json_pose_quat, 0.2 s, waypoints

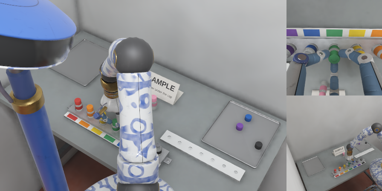R 355 306 69, 0 0 -100, 51 86 0, 23, tips 0 -19 145, 17 9 146, -17 10 146. Base. Camera -327 -278 1134, 57 39 -72, 55 -83 0
{"arm": {"position": [0.355, 0.306, 0.069], "rotation": [0.000, 0.263, 0.965, 0.001], "gripper": 0.023, "thumb": [0.000, -0.019, 0.145], "index": [0.017, 0.009, 0.146], "middle": [-0.017, 0.010, 0.146]}, "base": [0.000, 0.000, 0.000]}

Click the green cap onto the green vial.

{"arm": {"position": [0.356, 0.305, 0.069], "rotation": [0.000, 0.263, 0.965, 0.000], "gripper": 0.027, "thumb": [0.000, -0.022, 0.144], "index": [0.018, 0.010, 0.145], "middle": [-0.018, 0.011, 0.145]}}
